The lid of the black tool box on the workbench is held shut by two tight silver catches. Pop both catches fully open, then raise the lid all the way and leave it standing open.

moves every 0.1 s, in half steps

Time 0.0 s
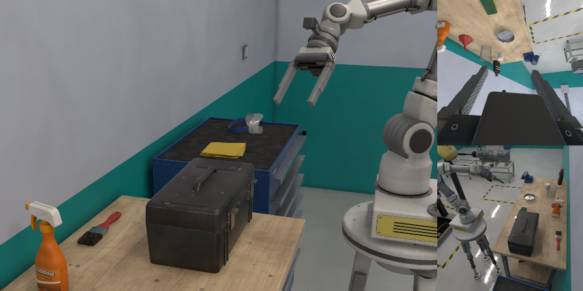C517 R540568544455566440574489433080e651515599

hold
R497512506509494505500
R489530517524486514500
R482550528539476520500
R476564537551466526500
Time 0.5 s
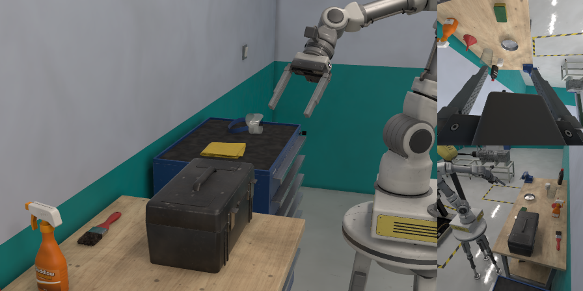C517 R537576548455573449582510443080e649514599

R476572541559460527500
R475574543561458525500
R474574541561456521500
R474574541560454515492
R476574541561452511500
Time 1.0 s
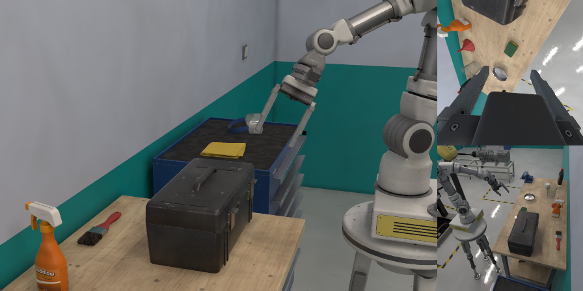C517 R531593558455585472589544490076e638512595

R476572541559452509488
R476572541558452505500
R474572539559450501491
R474572537559448497500
R476572537557448495495
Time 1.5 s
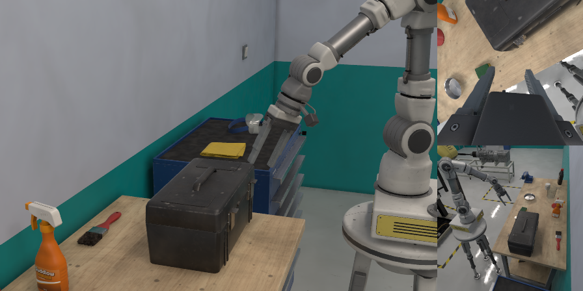C517 R524614570460592503575531558050e621510589

R475574535550444493500
R473578530542438492500
R472582526533434493500
R470584524528438492500
R475578520519456495500
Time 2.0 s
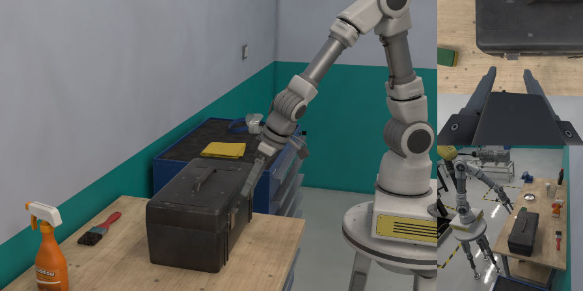C517 R517636577462592512533502594050e599514585

R478564513
R487540504500496500500
R494516501
hold
hold
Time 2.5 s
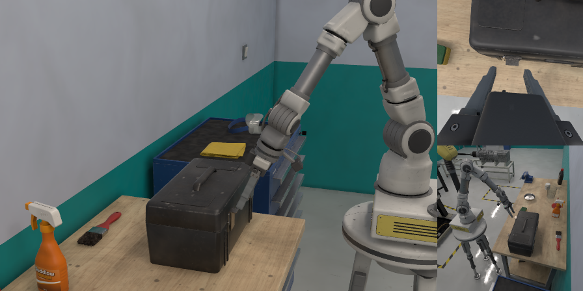C517 R514643578462592511529500596050e589517583

R487518508
R474534514
R472538514502500500500
R480530509
R490520502500500502500
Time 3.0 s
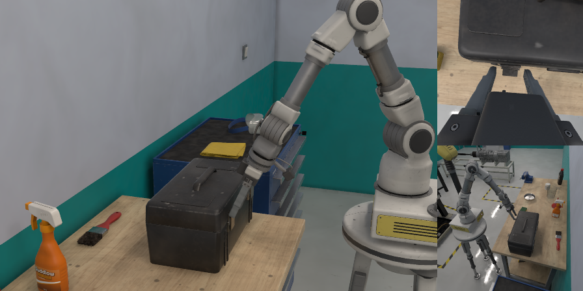C517 R510650580462592512529500596050e582521580

R493512503
hold
hold
hold
R500500500500500500460
R500500500500500500460
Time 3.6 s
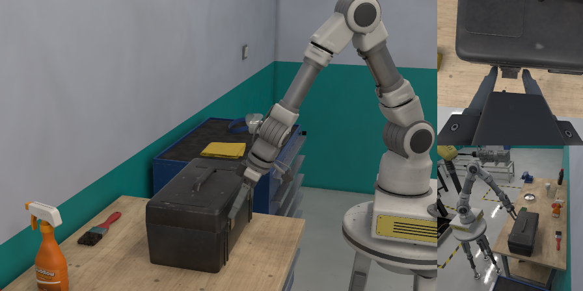C517 R509651581461591512529500596038e580522579

R498500500500500500460
R500500500500500500466
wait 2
R500502500
R500508500
R504512499
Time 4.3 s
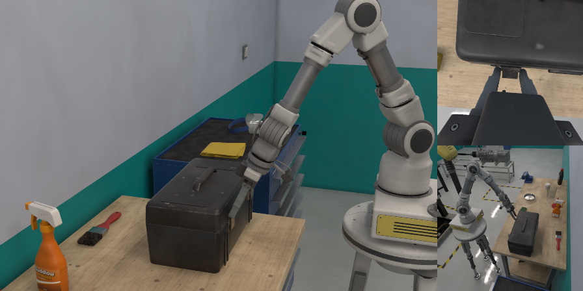C517 R509651581461591512529500596034e580522578

R509514497
R517514494
R526512492
R534512489
R534514489
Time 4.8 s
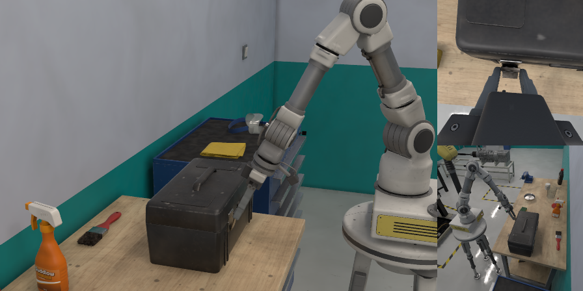C517 R513652580460591512529500596034e583521573

R534520489499500496500
R532528489
R528536490
R521542493
R513542496
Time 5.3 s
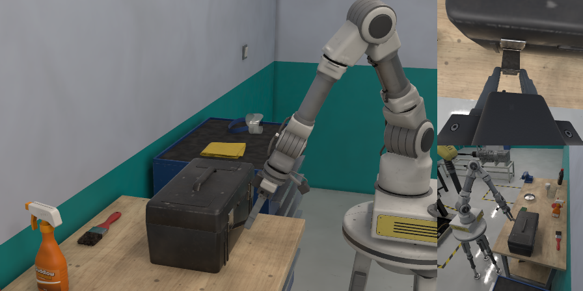C517 R519659577461591512529500596034e583526559

R507538497
R502528498
R500516500
hold
hold
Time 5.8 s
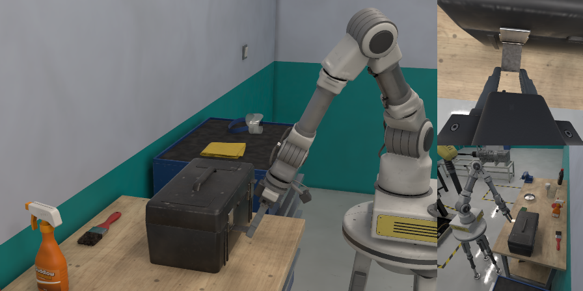C517 R520664577461591512529500596034e582531551

R500508500500500498516
hold
hold
hold
R501484506
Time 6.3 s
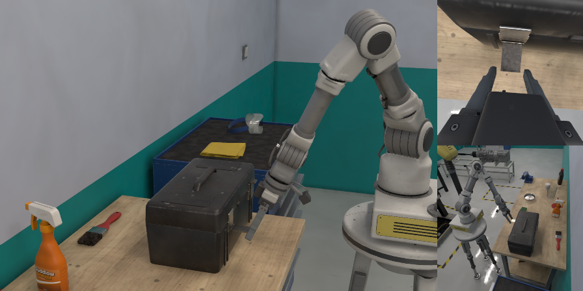C517 R520664577462592512529500596050e581531550

R504460513
R508444529
R513440550
R516446569
R518452580
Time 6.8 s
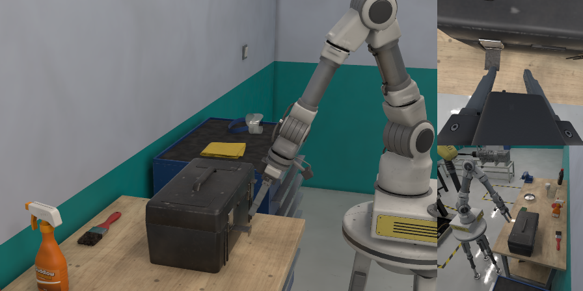C517 R523650589462592512529500596050e588519574

R520462584
R516470583e535482574
R516478581e532488557
R514482579e528492553
R515484577500500500500e525494550
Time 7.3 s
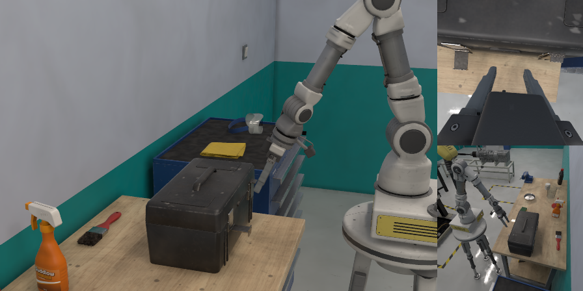C517 R528644610462592512529500596050e598514594

R512488581e521496550
R511492587e517500551
R509498586e510506552
R504504578e503508549
R501508559
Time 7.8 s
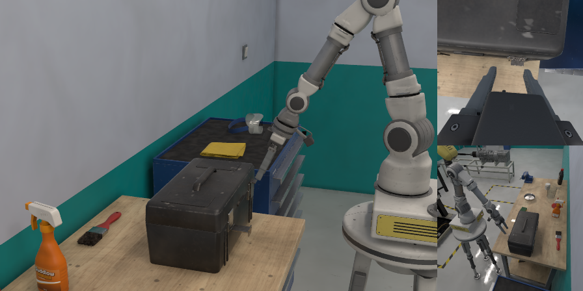C517 R530643630462592511529500596050e601514607

R499506530
R500502510
hold
hold
R491514503
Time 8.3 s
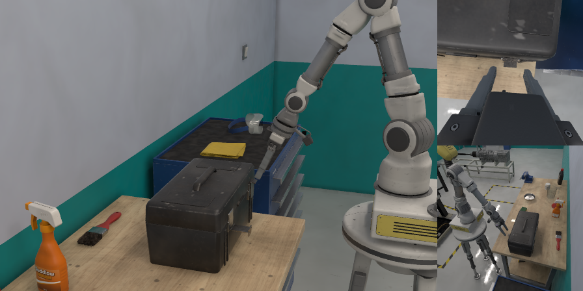C517 R530643633462592512529500596050e601515610

R481528505
R477534505
R483530506
R490520502
R493512503
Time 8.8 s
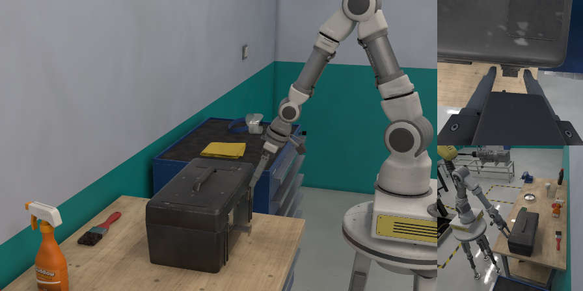C517 R525651634462592512529500596050e591519613

hold
R500502500
R500500500500500500460
R500500500500500500460
R500500500500500500460
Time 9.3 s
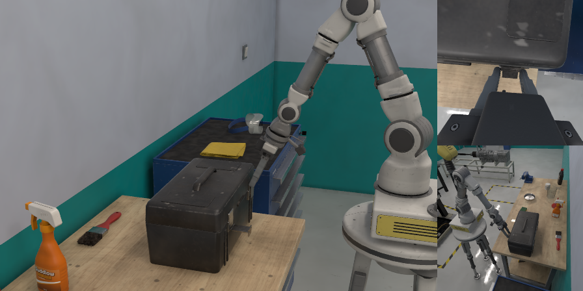C517 R525651634462592512529500596034e591519613

R500500500500500500466
R500502500
R502506498
R502512498
R507514497
R513516496
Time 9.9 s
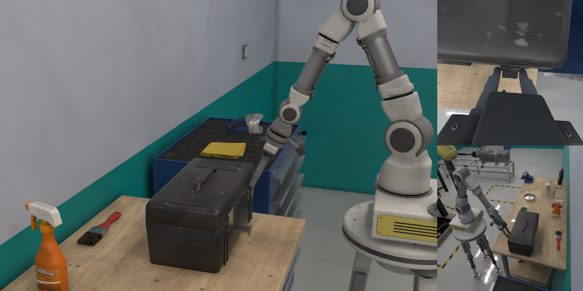C517 R525651634460591512529500596034e590519613

R521514493
R532512491
R536514489
R532516491499500496500
R532522491
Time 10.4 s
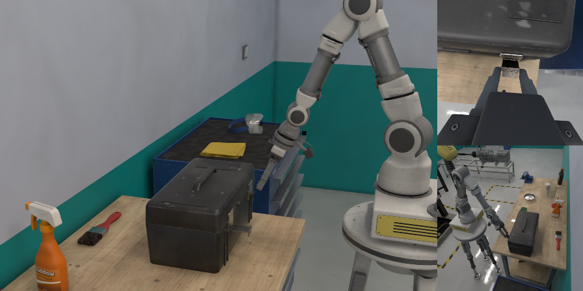C517 R531653633461591512529500596034e592518612

R530528490
R524534491
R517540494
R511540496
R504534499
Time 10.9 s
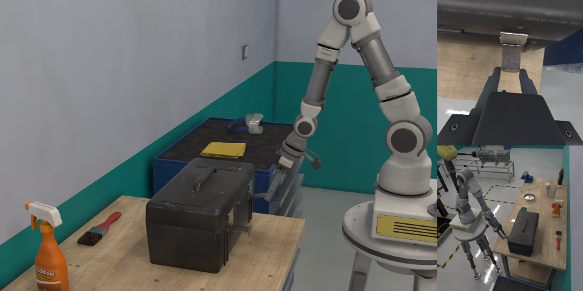C517 R537660631462592512529500596034e585522613

R500522500
hold
R498502500500500500500
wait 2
R498500500500500500500
hold
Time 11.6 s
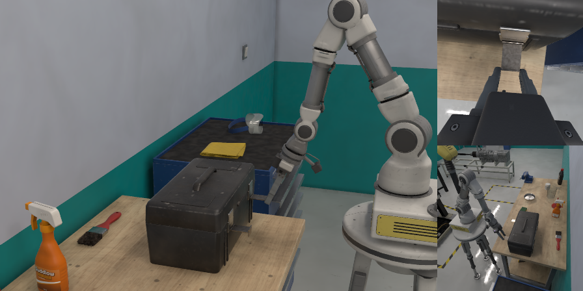C517 R537663631462592512529500596034e583523614

R498500500500500500516
hold
hold
hold
R500488498500500500506
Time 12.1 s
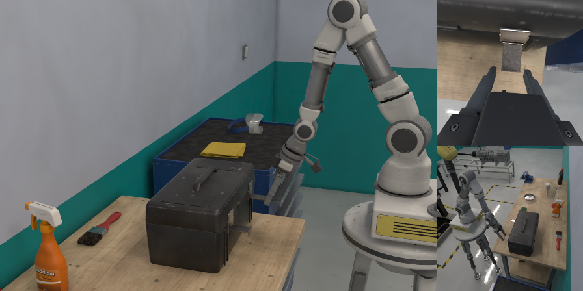C517 R537663630462592512529500596050e583523613

R497460491
R491436476500500500515
R479424452
R467434434500500500510
R460456427
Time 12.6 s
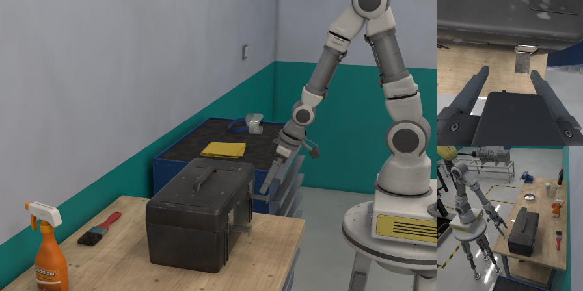C517 R533648622462592512529500596080e596515601

R460476429
R459490437
R458504445
R464512460
R481510481
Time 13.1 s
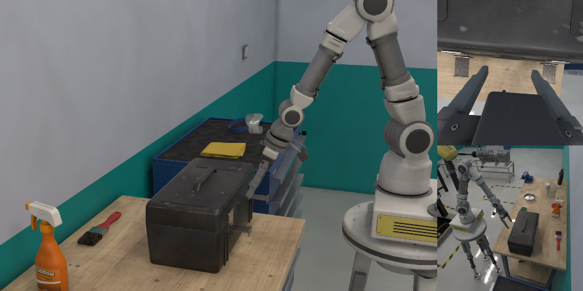C517 R522646607462592512529500596080e591516588

hold
hold
hold
R490516500
R481532505
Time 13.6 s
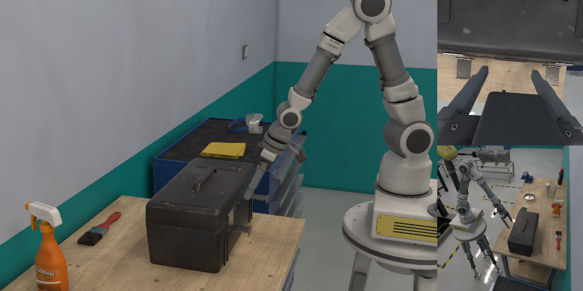C517 R521648606462592512529500596080e589517588

R477536507
R483530506
R490520502
R494514501
hold
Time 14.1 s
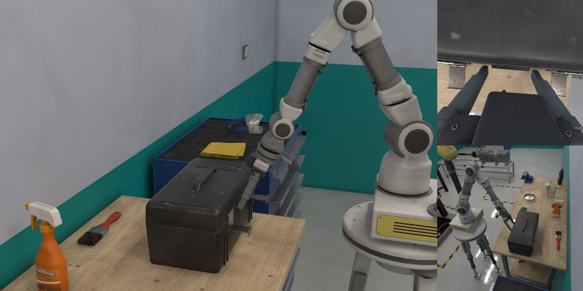C517 R517655607462592512529500596080e580521589

hold
hold
R500500500500500500460
R500500500500500500460
R500500500500500500460
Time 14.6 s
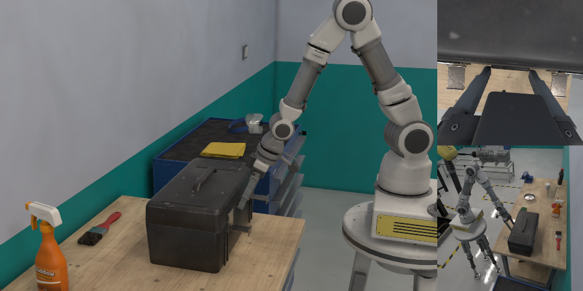C517 R517655607462592512529500596070e580521589

R500500500500500500490
R500494500500500500490
R498484500500500500490
R496466501
R493448503
R487432504
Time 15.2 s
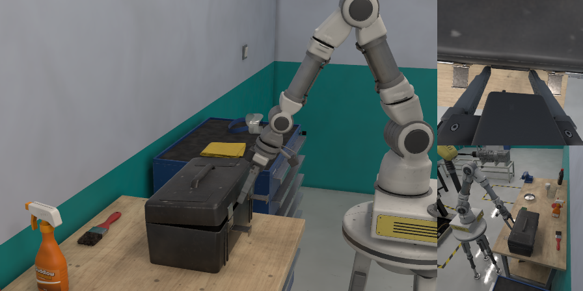C517 R516649608463592512529500596070e585518590

R479418507
R466408509
R453402513
R443404518
R432410520
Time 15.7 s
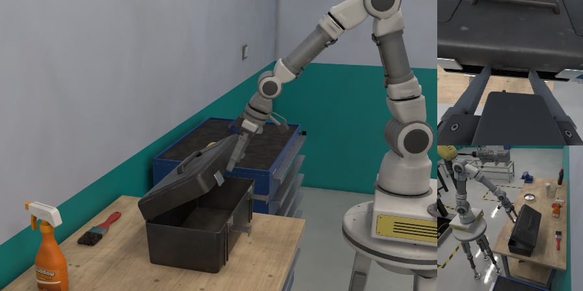C517 R507625610463592511529500596070e597514591

R424420523
R415430526500500500500
R409442527
R402452530
R398464531500500500500
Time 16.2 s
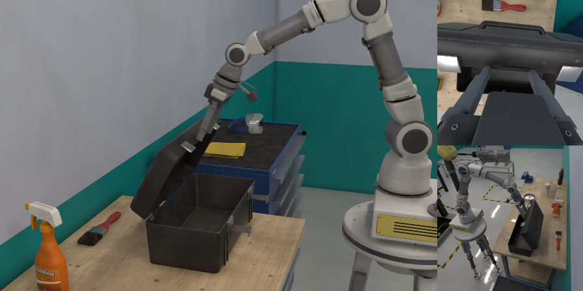C517 R486607617463592511529500596070e587517593

R396476531
R400488529
R407500528500500500500
R419508524
R432514522
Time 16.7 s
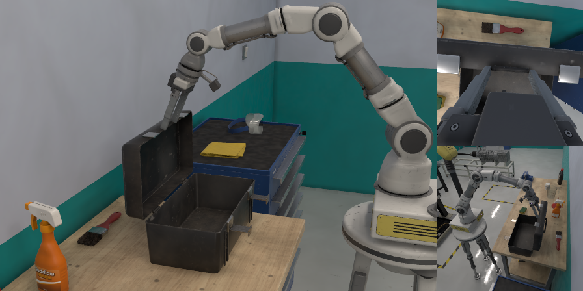C517 R462603624464592511529500596070e567530598

R449516517
R460516512
R474514508
R489512504
hold
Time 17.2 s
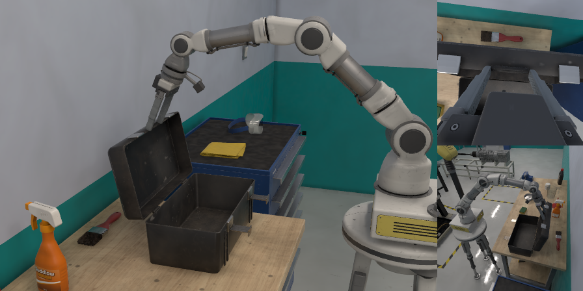C517 R453604627463592511529500596070e559537600

hold
R500508500500500498510
hold
hold
R500502500
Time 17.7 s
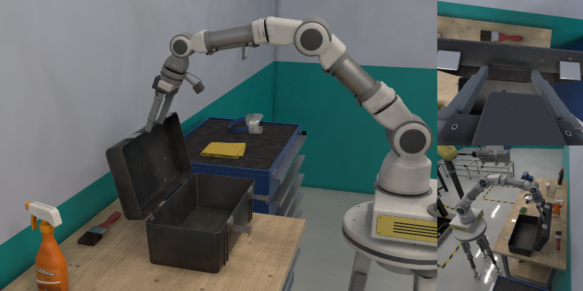C517 R453605627464593511529500596080e558538600

R508492499
R521474493
R540458488
R553452484
R564456481
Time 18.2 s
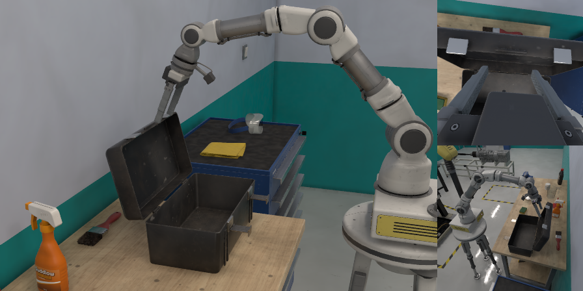C517 R460598625464593511529500596080e566531598

R570462480
R570470480
R562478481
R543486486
R519494493
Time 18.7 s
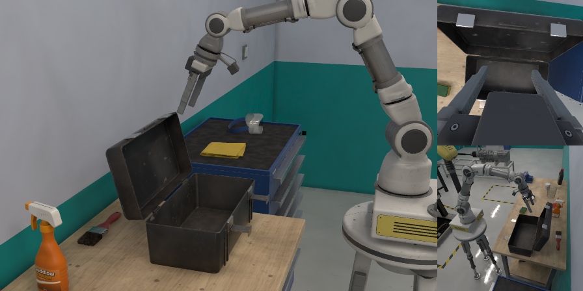C517 R477590620464592511529500596080e582520595

R504500499
hold
hold
hold
hold
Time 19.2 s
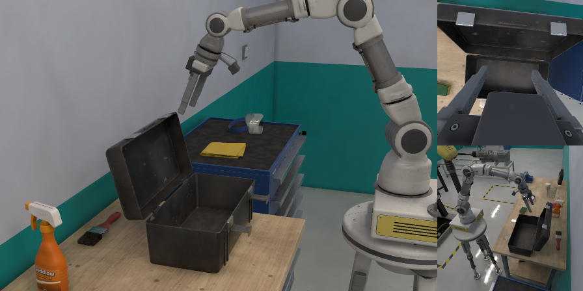C517 R477590620464593511529500596080e582520595

hold
hold
hold
hold
hold
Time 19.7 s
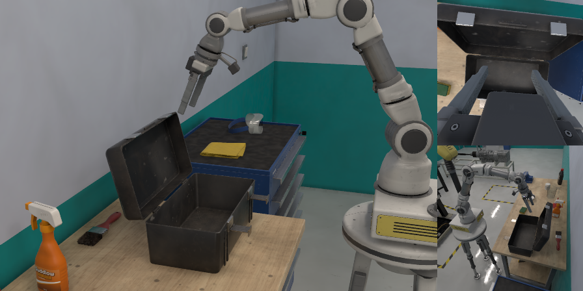C517 R477590620464593511529500596080e582520595

done
